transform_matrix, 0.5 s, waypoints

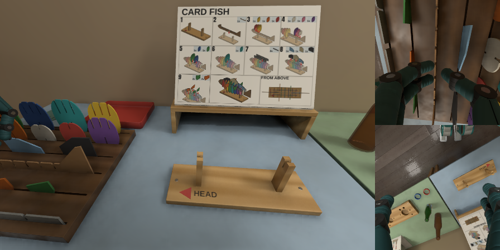R 317 -196 484, 0 0 -100, 0 100 0, 126, tips 0 -75 146, 12 74 147, -12 74 147. L 192 541 84, -6 -4 -100, 90 44 -7, 10, tips 0 14 145, 12 -13 146, -12 -13 146. Base. Head 32 32. Camera 184 47 283, 72 44 -53, 52 -85 0
right matrix: -1.000 0.001 0.004 0.317 0.001 1.000 -0.001 -0.196 -0.004 -0.001 -1.000 0.484; gripper: 0.126; thumb: 0.000 -0.075 0.146; index: 0.012 0.074 0.147; middle: -0.012 0.074 0.147
left matrix: -0.439 0.896 -0.061 0.192 0.898 0.438 -0.036 0.541 -0.006 -0.070 -0.998 0.084; gripper: 0.010; thumb: 0.000 0.014 0.145; index: 0.012 -0.013 0.146; middle: -0.012 -0.013 0.146
base: 0.000 0.000 0.000
head: 0.552 0.560

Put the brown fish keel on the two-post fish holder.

left matrix: -0.450 0.891 -0.053 0.180 0.893 0.449 -0.033 0.545 -0.005 -0.062 -0.998 0.023; index: 0.012 -0.013 0.147; middle: -0.012 -0.013 0.147
head: 0.550 0.558
